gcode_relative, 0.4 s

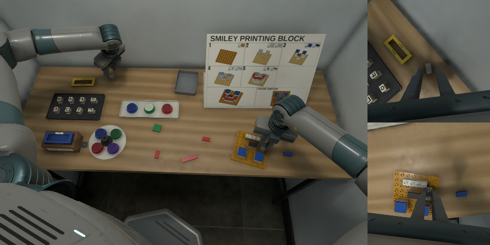R 620 -154 31, 0 0 -100, 26 -96 0, 14. L 568 571 49, 1 37 -93, 100 -2 0, 34. Base. Camera 175 -113 878, 38 28 -88, 55 -83 -3

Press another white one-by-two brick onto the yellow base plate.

T1 G91 G1 X0.2 Y0.0 Z-3.9 A0.0 B0.0 C0.0 S0.0
